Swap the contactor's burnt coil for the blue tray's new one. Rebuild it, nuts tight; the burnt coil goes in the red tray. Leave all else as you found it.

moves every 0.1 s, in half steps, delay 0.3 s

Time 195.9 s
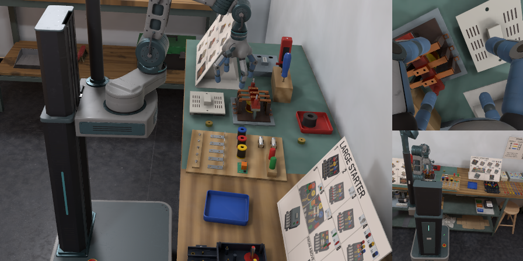C533 R547710673501600500462500592111t500437658i564500657m500567658r435500658e478623680

R445536504500474500500t500512500i488500500m500488500r512500500
R455548504498476501500t500511500i488500500m500488500r512500500
R469554501499480503500t500506500i495500500m500487500r506500500
R484548501500484500500t500504500i495500500m500494500r506500500
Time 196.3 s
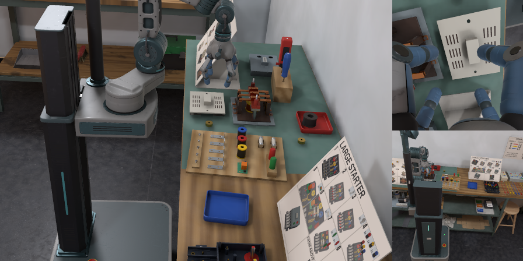C533 R532714674501600500443500582083t500451658i550500657m500554658r449500658e465623682

R493534500500490500500i499500500m500498500r502500500
Rt500506498i492500498m500494498r508500498
Rt500500499i498500500m500497500r502500500
Rt500499500m500498500
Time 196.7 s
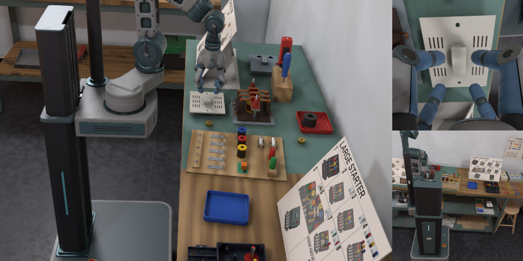C533 R526724675500600500431500572060t500461658i540500657m500540658r459500658e463623682

hold
R502500499500504500500
R502502499500526500500
R500504500500554500500
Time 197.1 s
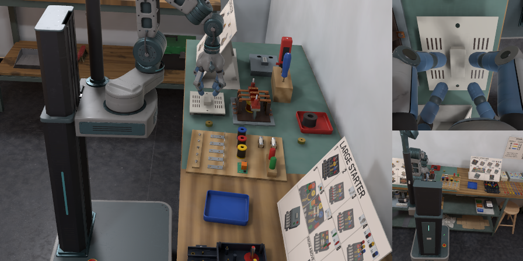C533 R525726675500600500430500571054t500463657i536500657m500537658r463500657e464623682

R500506500500576500500
R500506500500590500500
R500504500500602500500
R500504500498608501500
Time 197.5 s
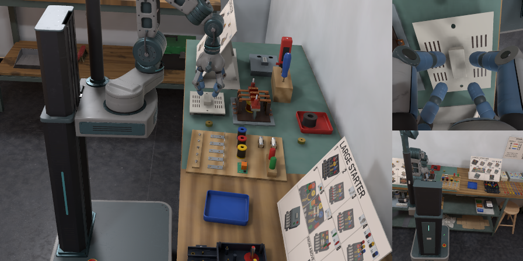C533 R525727675500600500445500583055t500463657i537500657m500537658r463500658e464623682

R500506500498610501500
R500506500500610500500
R500506500500612500500
R500504500500612500500
